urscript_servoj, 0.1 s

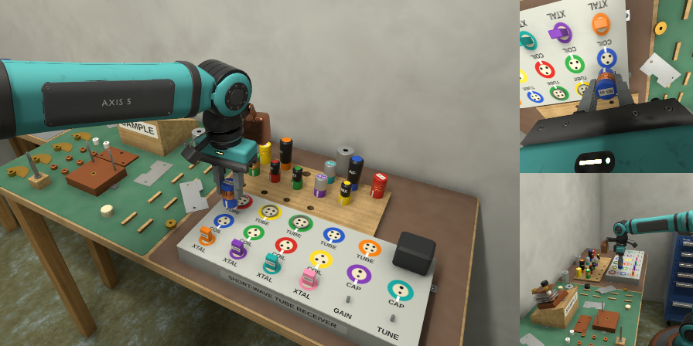R joints 3 -10 114 0 75 -23, 551 -22 118, 1 0 -100, -34 94 0, 31. Camera 187 -498 598, 55 58 -59, 72 -69 -1
servoj([0.0447, -0.1683, 1.9883, 0.0001, 1.3120, -0.3944])
rq_move(184)

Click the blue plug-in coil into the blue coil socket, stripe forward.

servoj([0.0478, -0.1995, 2.0430, -0.0009, 1.2940, -0.3561])
rq_move(255)
